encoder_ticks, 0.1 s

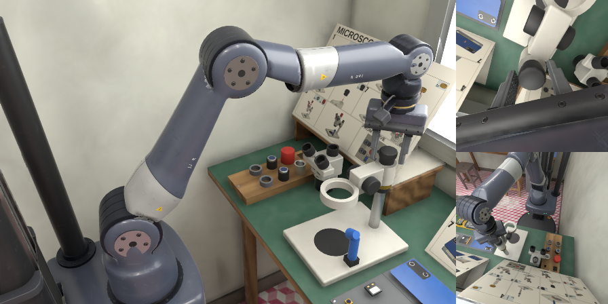R joints 11 42 51 0 87 129, 607 -109 232, 0 0 -100, -64 77 0, 46. Torso joints 408. Base. Camera -2 -611 766, 34 75 -57, 89 -45 -6
2177,2528,2625,2050,3037,3515,46,408,0,0,2048

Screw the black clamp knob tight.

2177,2528,2624,2050,3039,3214,46,408,0,0,2048
